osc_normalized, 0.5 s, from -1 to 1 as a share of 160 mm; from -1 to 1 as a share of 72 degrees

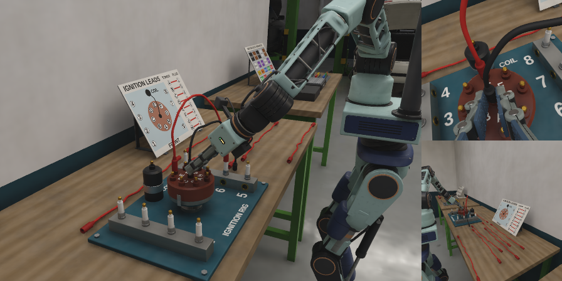R 417 552 960, 70 -9 -71, -14 -99 0, 15. Base. Camera 53 1239 1328, 39 -85 -36, -91 -42 0

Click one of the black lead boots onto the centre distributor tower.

[0.000, 0.000, 0.000, 0.001, -0.001, 0.002, 0.57, 0.000, 0.000, 0.000]
